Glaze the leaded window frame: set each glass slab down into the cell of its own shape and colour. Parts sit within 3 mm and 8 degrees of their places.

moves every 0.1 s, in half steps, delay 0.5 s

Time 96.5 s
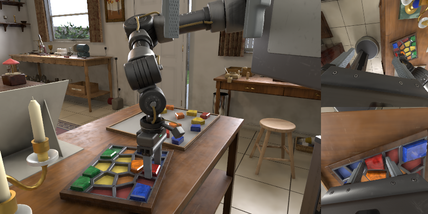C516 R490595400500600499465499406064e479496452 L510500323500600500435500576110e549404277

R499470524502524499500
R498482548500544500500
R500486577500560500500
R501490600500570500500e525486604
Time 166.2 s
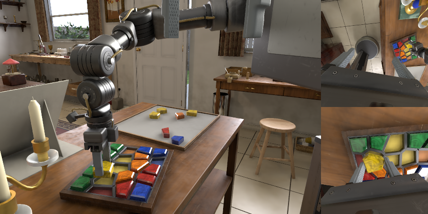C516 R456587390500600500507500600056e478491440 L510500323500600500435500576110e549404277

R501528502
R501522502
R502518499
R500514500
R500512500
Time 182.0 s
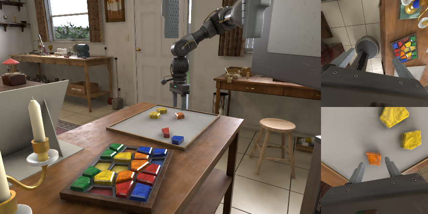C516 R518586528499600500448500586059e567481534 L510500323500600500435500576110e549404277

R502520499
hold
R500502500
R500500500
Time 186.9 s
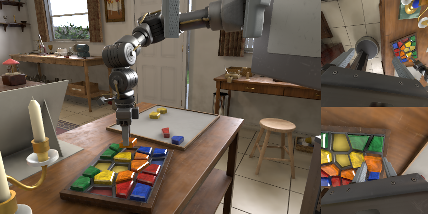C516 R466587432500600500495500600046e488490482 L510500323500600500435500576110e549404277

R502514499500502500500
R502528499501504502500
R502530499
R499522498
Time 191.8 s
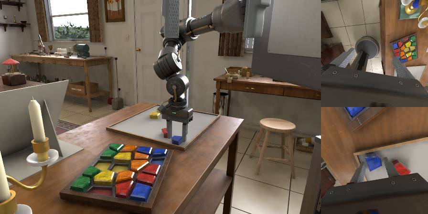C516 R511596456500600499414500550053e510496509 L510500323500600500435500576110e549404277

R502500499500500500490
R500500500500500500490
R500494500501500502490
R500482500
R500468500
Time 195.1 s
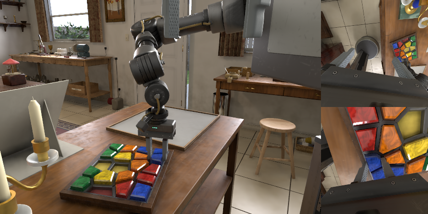C516 R493594414500600500403500525039e483498468 L510500323500600500435500576110e549404277

R500502500500500500510
R500502500500500500503
R500496500
R498486501
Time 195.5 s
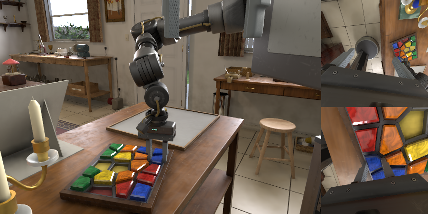C516 R493595414500600500403500524039e484498468 L510500323500600500435500576110e549404277

R498472501
R500462500
R502460509500502500500
R502462524501506502500
R502468550500510500500
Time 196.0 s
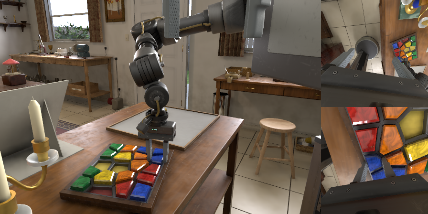C516 R493595414500600500403500524042e484498468 L510500323500600500435500576110e549404277

R504472574500514500500
R505480599502516499500
R505488614502516499500e558478610
R505494627500516500500e577478620
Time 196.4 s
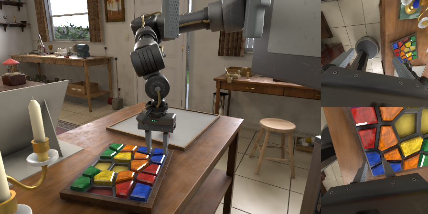C516 R493586416499600500403499526042e483492470 L510500323500600500435500576110e549404277

R505498630500516500500
R505498627500514500500
R505500627500516500500
R505500627500516500500
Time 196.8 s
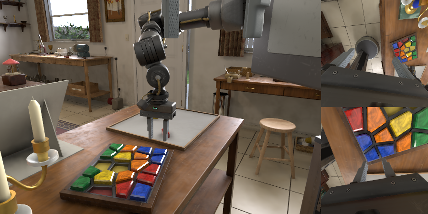C516 R494582434500600500407500536042e492488489 L510500323500600500435500576110e549404277

R506500629502516499500
R505500627502516499500
R505500627501516502500
R505500630501516502500
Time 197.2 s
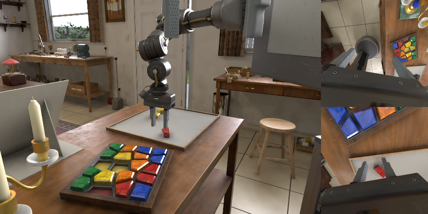C516 R494582457500600500410500544042e506486507 L510500323500600500435500576110e549404277

R505500627500516500500
R505500627500516500500
R505498627501516502500
R505498627503516500500
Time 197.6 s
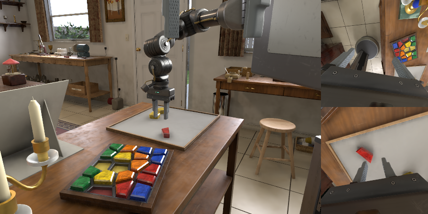C516 R496582486500600500417500556042e532483525 L510500323500600500435500576110e549404277

R505500627502516499500
R504500626500516500500
R504500620501516502500
R503500606501514502500
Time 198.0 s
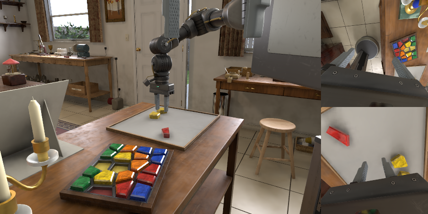C516 R497582509500600500423500563042e544482530 L510500323500600500435500576110e549404277

R504500584503512500500
R502498553502508499500
R500498523
hold
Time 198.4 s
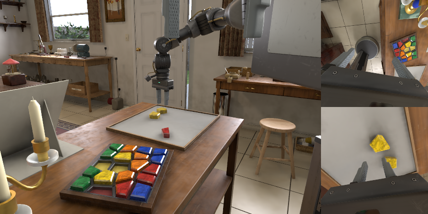C516 R497582535500600500430500572042e550482531 L510500323500600500435500576110e549404277

R499500498501500502500
hold
hold
R500512500500496500525
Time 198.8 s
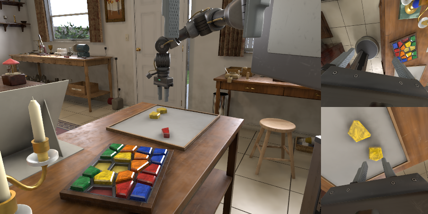C516 R498582550500600500436500577042e548482531 L510500323500600500435500576110e549404277

R500524500499494498500
R500534500
R500536500500498500500
R500534500
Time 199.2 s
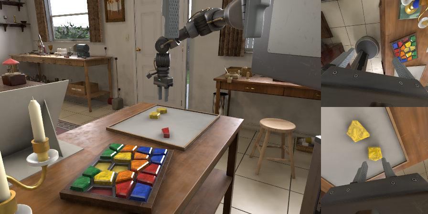C516 R498582550500600500436500577042e548482531 L510500323500600500435500576110e549404277

R502530499
R500528500
R500524500
R500520500
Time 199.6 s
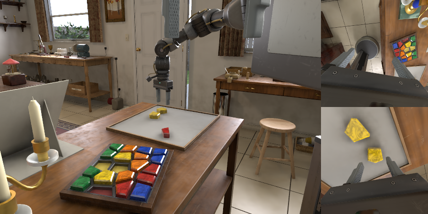C516 R498587550501600500434500575067e546483530 L510500323500600500435500576110e549404277

R502516499
R500508500
hold
hold
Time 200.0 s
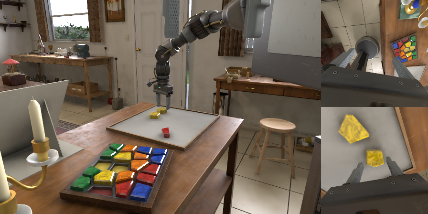C516 R498593550500600500434500575067e543485529 L510500323500600500435500576110e549404277

hold
R500500500500500500460
R500500500500500500460
R502500499500500500460
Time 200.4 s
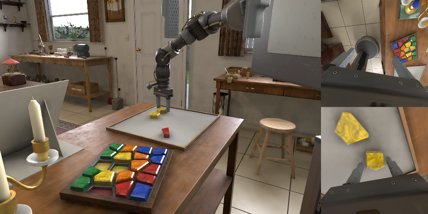C516 R498596550500600500434500575067e541487529 L510500323500600500435500576110e549404277

R502500499500500500460
R500500500500500500490
R500500500500500500490
R500492500500500500490
R500482500
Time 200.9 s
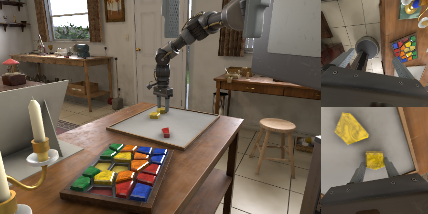C516 R498596550500600500434500575053e541487529 L510500323500600500435500576110e549404277

R500468500
R502456499
R498452488498506501500
R495460475500516500500
R488468450500530500500
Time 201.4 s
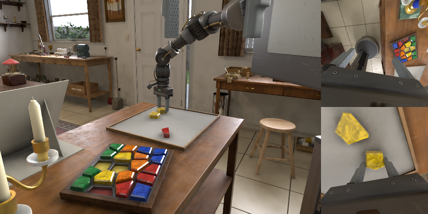C516 R498595550500600500434500575052e542487529 L510500323500600500435500576110e549404277

R481474425500542500500
R476480401500548500500
R472486383500550500500
R471492375500552500500
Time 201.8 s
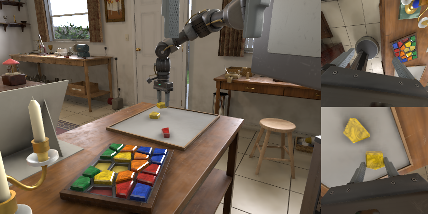C516 R498587549500600500436500577052e546484530 L510500323500600500435500576110e549404277

R469496373498552501500
R470498370498552501500
R471500372499552498500e434506476
R471500375499552498500
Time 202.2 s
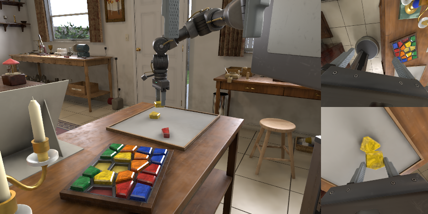C516 R494582533500600501460499592052e547482531 L510500323500600500435500576110e549404277

R469498373500552500500
R472500371500552500500
R472500373500552500500
R472500373499552498500
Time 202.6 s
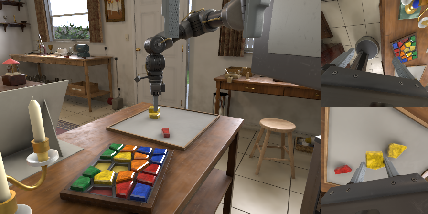C516 R488582507499600501495499600052e540484528 L510500323500600500435500576110e549404277

R471500372498552501500e411512428
R471500375500552500500
R471500372500552500500e413500411
R471500372500552500500e415504399
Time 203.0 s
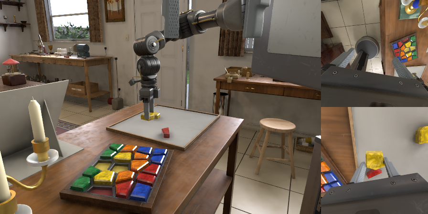C516 R481582478500600501535499594052e519487518 L510500323500600500435500576110e549404277

R471502372500552500500e422498394
R471504375498550501500e429496387
R471506375498550501500e441502389
R471508375498552501500e450512384
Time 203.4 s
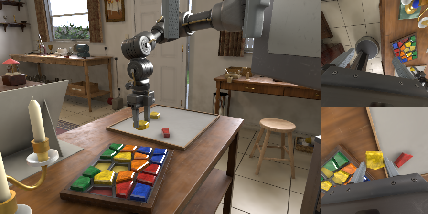C516 R475582453500600500566500575052e501489501 L510500323500600500435500576110e549404277

R474514379500552500500e460520383
R476514394500548500500e468508390
R482516417500540500500e479504414
R487510446498528501500
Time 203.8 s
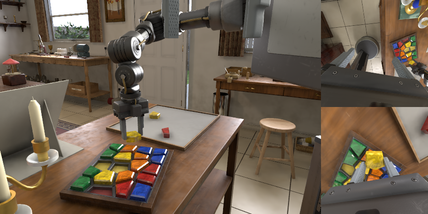C516 R470583430500600500586500552052e489489485 L510500323500600500435500576110e549404277

hold
R499500496
R500500503500500500500
hold
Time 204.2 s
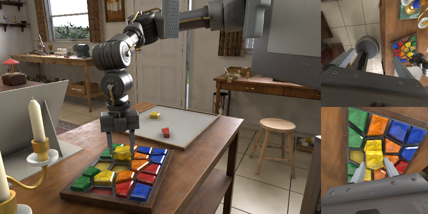C516 R464586405501600501599499516052e480491457 L510500323500600500435500576110e549404277

hold
R502514499
R502526499
R501530502500502500500
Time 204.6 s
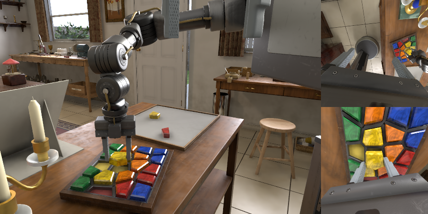C516 R464587402500600500599500511052e479492455 L510500323500600500435500576110e549404277

R498520501
R500518500
R500514500
R500512500
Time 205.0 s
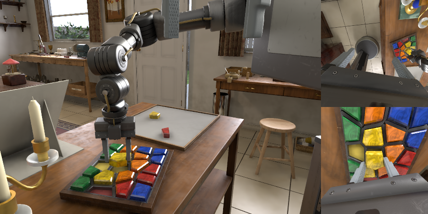C516 R464590402500600500599500511052e479494454 L510500323500600500435500576110e549404277

R500508500
hold
hold
R501502502500500500510
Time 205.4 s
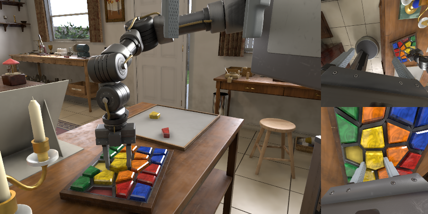C516 R464594402500600500600500510052e480497453 L510500323500600500435500576110e549404277

R501502502500500500503
R501500502
R506492501
R503478500
R500464500
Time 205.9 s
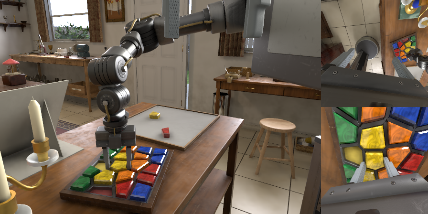C516 R464595402500600500600500510052e480498453 L510500323500600500435500576110e549404277

R500458503
R501464514501502502500
R506478533500504500500
R511484558500508500500e510482556
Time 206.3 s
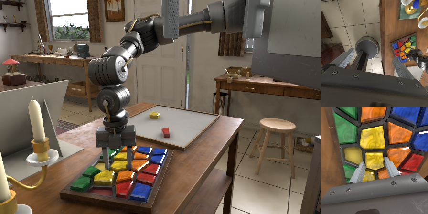C516 R464595402500600500600500510055e480497454 L510500323500600500435500576110e549404277

R514486581500510500500
R519490603500512500500
R522494613500512500500
R524498619502512499500
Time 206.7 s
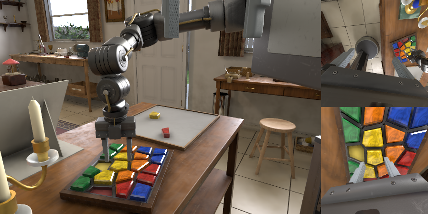C516 R464587403500600500600500509055e480493456 L510500323500600500435500576110e549404277

R524498619502510499500
R523500620500510500500e558488597
R522500619500512500500e564486595
R522500619500512500500e566490585
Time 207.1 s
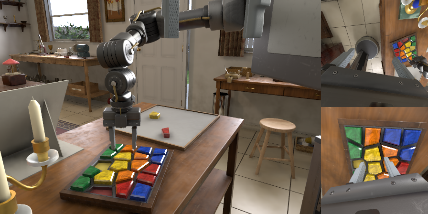C516 R467584418499600500600501503055e483490471 L510500323500600500435500576110e549404277

R523500620500512500500e572488583
R523498620500512500500
R523500620500512500500
R523502620500512500500
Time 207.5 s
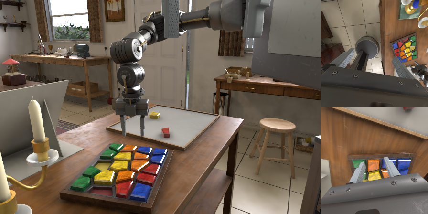C516 R472584446499600500600501494055e497488497 L510500323500600500435500576110e549404277

R522502619502510499500
R522500619502510499500
R522500619500512500500
R523502620500512500500
